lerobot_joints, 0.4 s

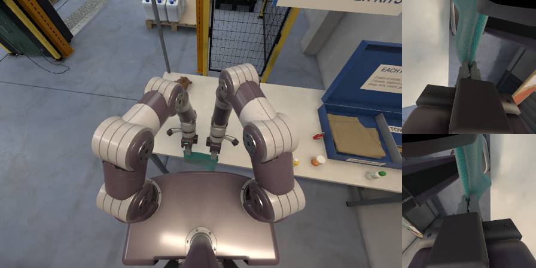R joints -19 45 30 101 24 26 -85, 293 -66 964, -37 6 -93, 91 -15 -38, 8. L joints -22 35 54 74 9 38 -85, 318 65 962, -37 4 -93, -92 15 37, 8. Torso joints 894. Base. Head 0 62. Camera 7 0 1751, 47 0 -88, 0 -100 0
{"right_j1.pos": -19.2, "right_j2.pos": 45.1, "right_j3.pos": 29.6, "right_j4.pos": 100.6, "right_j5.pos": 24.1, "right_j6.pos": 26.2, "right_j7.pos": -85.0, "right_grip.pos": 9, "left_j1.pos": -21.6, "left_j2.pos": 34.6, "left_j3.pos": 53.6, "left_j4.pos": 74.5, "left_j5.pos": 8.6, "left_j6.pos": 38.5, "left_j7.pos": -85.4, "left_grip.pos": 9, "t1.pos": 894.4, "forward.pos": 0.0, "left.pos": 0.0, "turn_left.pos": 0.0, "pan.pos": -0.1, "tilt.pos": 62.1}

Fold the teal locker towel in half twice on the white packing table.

{"right_j1.pos": -19.2, "right_j2.pos": 45.9, "right_j3.pos": 29.9, "right_j4.pos": 100.2, "right_j5.pos": 24.2, "right_j6.pos": 26.6, "right_j7.pos": -85.6, "right_grip.pos": 6, "left_j1.pos": -22.0, "left_j2.pos": 35.6, "left_j3.pos": 53.3, "left_j4.pos": 74.0, "left_j5.pos": 7.3, "left_j6.pos": 39.1, "left_j7.pos": -84.2, "left_grip.pos": 7, "t1.pos": 894.4, "forward.pos": 0.1, "left.pos": 0.0, "turn_left.pos": 0.0, "pan.pos": -0.1, "tilt.pos": 62.1}
